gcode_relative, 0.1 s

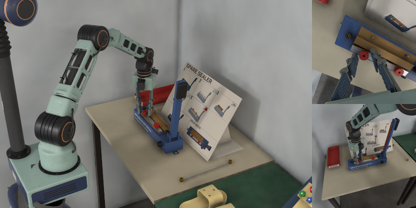R 535 277 892, 0 0 -100, 63 -78 0, 37. Camera -348 -1347 1979, 44 75 -50, 87 -50 0

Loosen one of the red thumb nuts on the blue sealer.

G91 G1 X0.0 Y0.0 Z0.0 A0.0 B0.0 C0.0 S0.2
